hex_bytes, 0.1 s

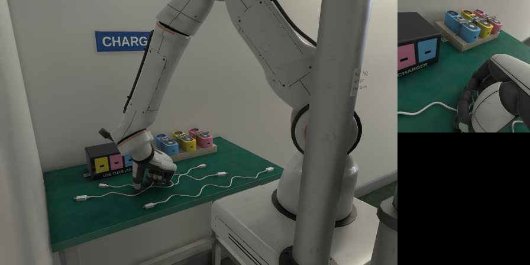R -180 464 822, -26 95 17, 53 0 85, 0, tips 26 56 153, 27 73 156, 9 63 90, -15 60 80, -31 59 73. Base. Camera 460, 0 31 95, 100 1 0

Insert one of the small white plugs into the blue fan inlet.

75A8137BE800800800FFF800800800800800800800800800800800800800800800800800800
